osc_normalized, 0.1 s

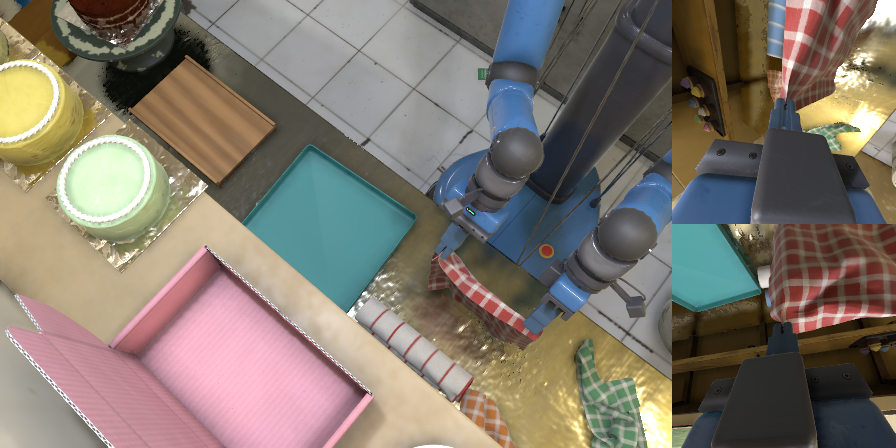R 559 -17 1111, 58 0 -81, 0 100 0, 2. L 559 174 1111, 59 0 -81, -81 0 -59, 2. Base. Camera 863 78 2078, -20 -26 -94, -69 73 -5

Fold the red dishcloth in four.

[0.000, 0.000, 0.000, 0.000, 0.000, 0.000, 0.97, 0.000, 0.000, 0.000, 0.000, 0.000, 0.000, 0.97, 0.000, 0.000, 0.000]
